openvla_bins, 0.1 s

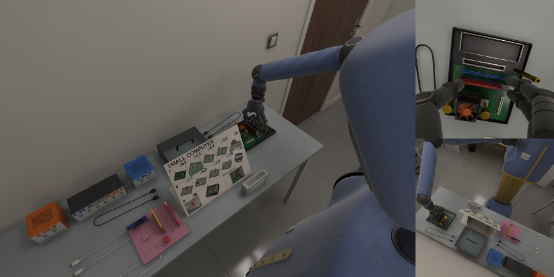R 283 -93 1414, 3 67 74, 69 52 -50, 90, tips 0 -55 177, 15 55 178, -15 59 178. Base. Camera 1065, -3 -67 -74

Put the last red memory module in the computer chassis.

128 128 128 128 128 128 161 128 128 128 128 128 128 128 128 128 128 128 128
